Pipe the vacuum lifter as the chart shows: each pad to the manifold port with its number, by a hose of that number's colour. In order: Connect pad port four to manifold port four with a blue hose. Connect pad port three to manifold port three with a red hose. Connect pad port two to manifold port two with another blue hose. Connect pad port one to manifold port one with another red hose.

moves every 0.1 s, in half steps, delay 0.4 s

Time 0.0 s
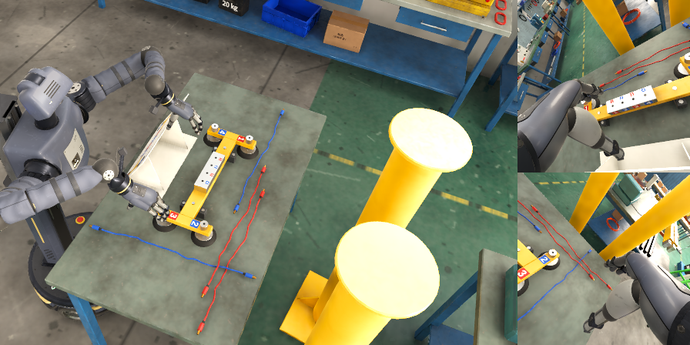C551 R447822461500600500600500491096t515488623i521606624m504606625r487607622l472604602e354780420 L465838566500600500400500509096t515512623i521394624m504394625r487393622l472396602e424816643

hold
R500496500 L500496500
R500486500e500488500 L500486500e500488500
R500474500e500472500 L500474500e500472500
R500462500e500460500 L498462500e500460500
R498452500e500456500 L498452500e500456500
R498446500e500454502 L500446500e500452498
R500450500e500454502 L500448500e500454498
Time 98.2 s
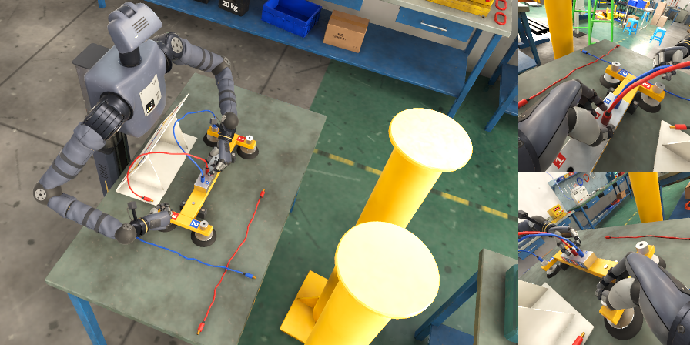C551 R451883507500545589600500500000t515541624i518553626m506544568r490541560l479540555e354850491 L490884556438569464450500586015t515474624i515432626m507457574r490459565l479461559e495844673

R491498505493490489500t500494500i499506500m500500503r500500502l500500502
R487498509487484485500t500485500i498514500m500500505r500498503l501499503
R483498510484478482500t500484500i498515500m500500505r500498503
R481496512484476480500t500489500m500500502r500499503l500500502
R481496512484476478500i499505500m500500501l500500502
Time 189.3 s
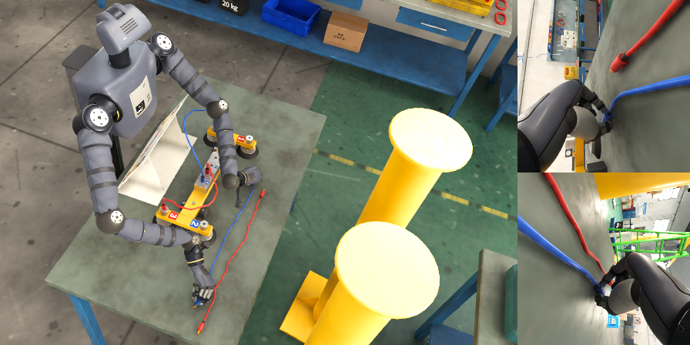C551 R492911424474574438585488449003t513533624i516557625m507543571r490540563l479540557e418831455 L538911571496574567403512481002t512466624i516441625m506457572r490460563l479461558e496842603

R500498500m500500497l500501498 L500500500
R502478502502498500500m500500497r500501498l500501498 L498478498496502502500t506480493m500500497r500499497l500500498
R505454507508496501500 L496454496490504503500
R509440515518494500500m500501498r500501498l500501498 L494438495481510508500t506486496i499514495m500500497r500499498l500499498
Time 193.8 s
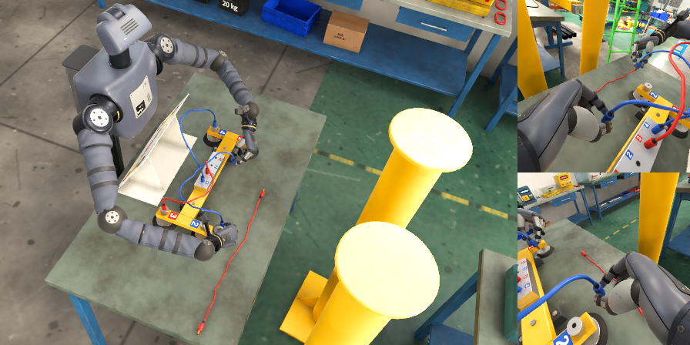C551 R509878486481567572597500526005t514532624i516558625m507546563r490543556l478542551e419829453 L518873560443567452436500577004t512467624i516441625m507455563r490457556l478459551e492836673

R464492515 L453498511e486488525
R466502515 L457510510e484498519
R469508513 L463520508e485502515
R473516509 L469528509e487504511
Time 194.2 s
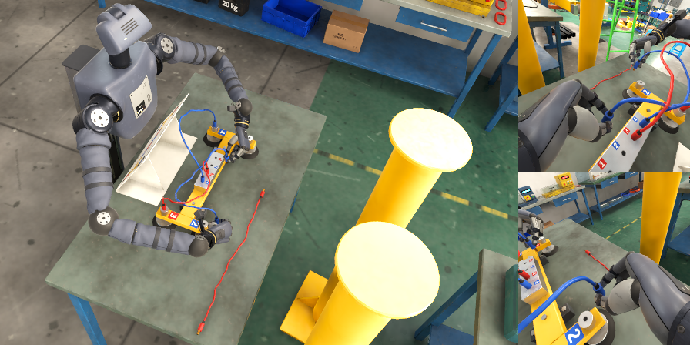C551 R503876488481567571597500526005t513532624i516558625m507546563r490543556l478542551e413827451 L509870563443567452436500576004t513467624i516441625m507455563r490457556l478459551e490833678

R477520506 L475530508
R482524504 L479528506
R485520505 L481526506
R492512503
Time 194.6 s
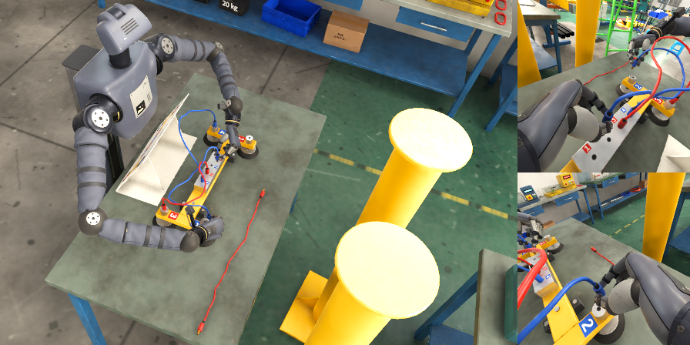C551 R495877492481567572597500526005t513532624i516558625m507546563r490543556l478542551e404825449 L499873565443567452436500576004t513467624i516441625m507455563r490457556l478459551e486832683

L496504502
L500500500
hold
hold
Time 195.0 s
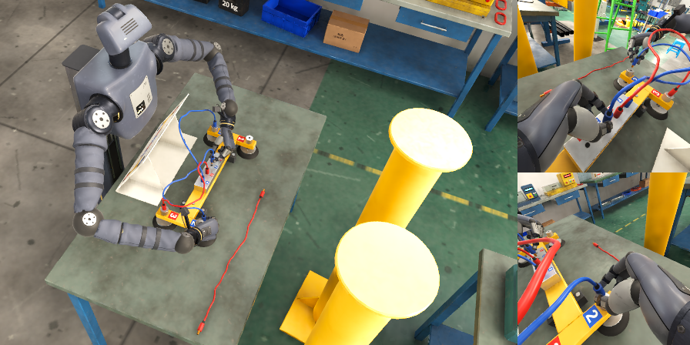C551 R491881493481567572597500526005t513532624i516558625m507546563r490543556l478542551e402827449 L495879566443567452436500577004t513467624i516441625m507455563r490457556l478459551e484833684

hold
hold
hold
Lt500490497
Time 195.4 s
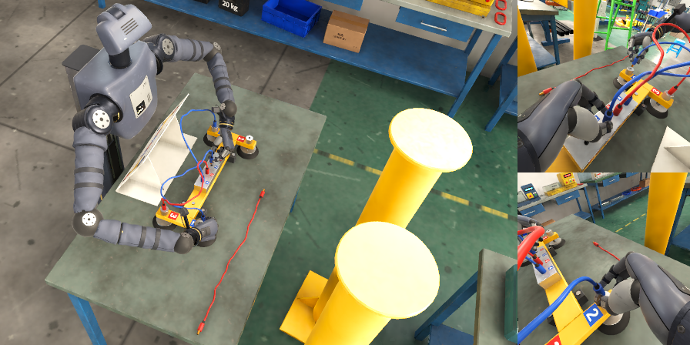C551 R491881493481567572597500526005t513532624i516558625m507546563r490543556l478542551e402827449 L495879567443567452436500577004t513467624i516441625m507455563r490457556l478459551e484833684

hold
hold
hold
hold
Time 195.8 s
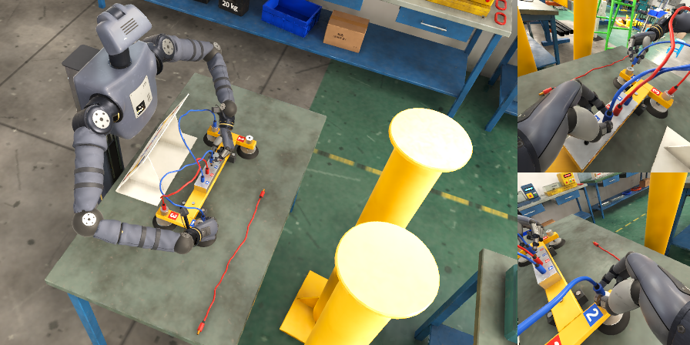C551 R491881493481567572597500526005t513532624i516558625m507546563r490543556l478542551e402827449 L495879567443567452436500577004t513467624i516441625m507455563r490457556l478459551e484833684

hold
hold
hold
hold
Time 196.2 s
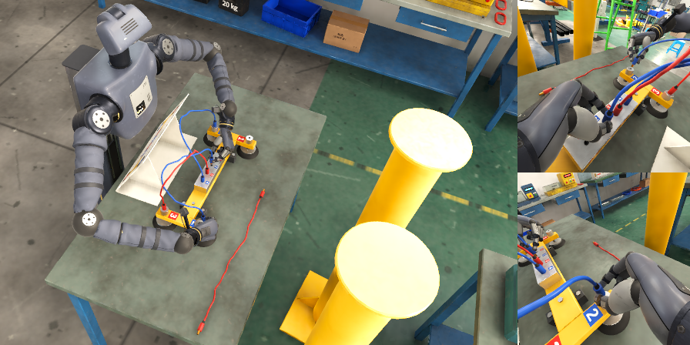C551 R491881493481567572597500526005t513532624i516558625m507546563r490543556l478542551e402827449 L495879566443567452436500577004t513467624i516441625m507455563r490457556l478459551e484833684

hold
hold
hold
hold
